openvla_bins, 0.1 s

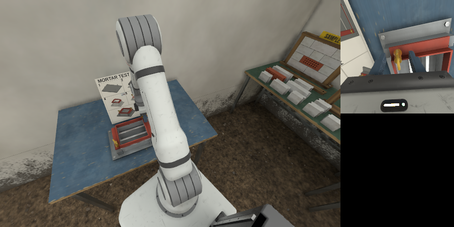R -157 19 873, 0 65 76, 29 72 -63, 52. Base. Head -40 50. Camera 772, 0 -65 -76

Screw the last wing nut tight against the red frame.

136 128 125 128 122 121 121 128 128 128 128 128
